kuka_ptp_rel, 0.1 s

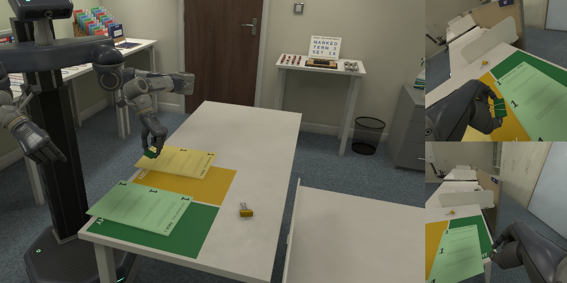R joints 61 76 -67 128 65 -74 76, 432 -105 982, 8 53 -84, 100 -6 6, 0, tips 15 37 124, 16 57 125, 7 44 75, -10 40 66, -21 39 60. L joints 63 82 -83 129 56 -88 91, 420 193 895, 2 -23 -97, -91 -40 8, 15, tips 9 -26 124, 17 -69 125, 6 -43 68, -9 -40 60, -21 -42 51. Torso joints 469. Base. Camera 1388 -310 1490, -69 56 -45, 62 78 3

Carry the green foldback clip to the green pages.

R: PTP_REL {A1 3.30, A2 0.59, A3 1.00, A4 -1.08, A5 3.94, A6 -1.11, A7 -5.34}
L: PTP_REL {A1 -4.61, A2 0.75, A3 -1.96, A4 0.03, A5 -0.66, A6 -4.64, A7 5.16}
L: GRIP(0.7)
L: SET_thumb({thumb_x 0.6, thumb_y -2.1, thumb_z -0.1})
L: SET_index({index_x -0.3, index_y 2.1, index_z -0.9})
